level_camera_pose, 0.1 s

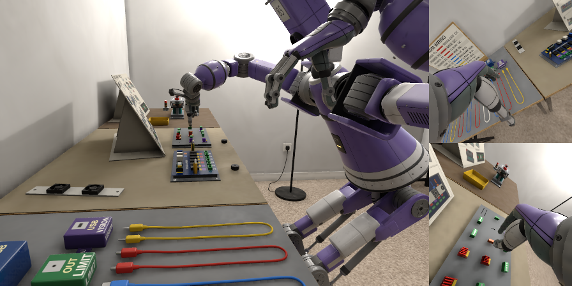R -108 248 1271, 0 99 11, -1 -11 99, 9, tips 15 30 125, 16 64 126, 6 44 75, -10 40 66. L 161 58 520, 0 100 0, 99 0 11, 96, tips 15 12 123, 21 -106 124, 4 -106 125, -13 -107 122. Base. Camera 317, 0 26 96, 100 -1 0
R473562568500599511499489599009t500500500i500500500m500500500r500500500 L540514380500600500599500511096t500500500i500500500m500500500r500500500 B500500500

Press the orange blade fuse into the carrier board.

R473566569500599512499488599009i500499500
